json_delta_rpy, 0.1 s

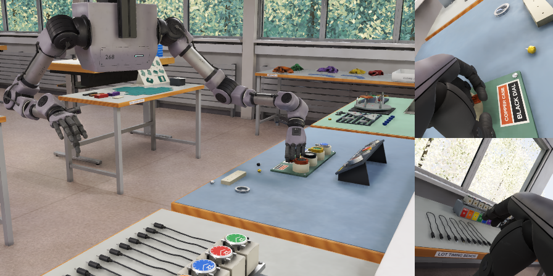R 359 -303 189, 61 13 -79, 79 -16 59, 96, tips 15 -12 123, 26 105 124, 5 106 125, -16 106 122, -40 102 103. L 509 477 31, 0 0 -100, -68 73 -1, 8, tips 15 -30 109, 22 -61 109, 5 -44 74, -11 -40 66, -27 -38 60. Base. Camera 1738 -786 563, -79 56 -24, 58 82 1

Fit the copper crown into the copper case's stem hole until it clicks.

{"left": {"position": {"x": -5.1, "y": -2.2, "z": 0.2}, "grip": 0.11, "index": {"index_x": 0.0, "index_y": -1.2, "index_z": 0.2}}, "base": {"forward": 0.4, "left": 0.3, "turn_left": 0.0}}
